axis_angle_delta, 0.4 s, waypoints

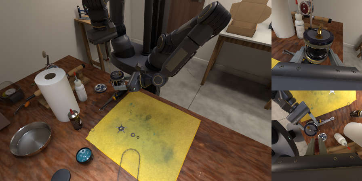R 444 72 247, -2 6 -100, 97 -25 -3, 11. L 412 99 73, 30 -89 -34, -95 -32 0, 69. Base. Camera 863 514 594, -60 -41 -69, -56 83 0

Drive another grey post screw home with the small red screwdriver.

right position: -0.3 -0.1 0.0; rotation: 0.02 -0.06 1.00 55.3; gripper: 0.0
left position: 0.0 0.0 0.0; gripper: 5.9
base: 0.0 0.0 0.0
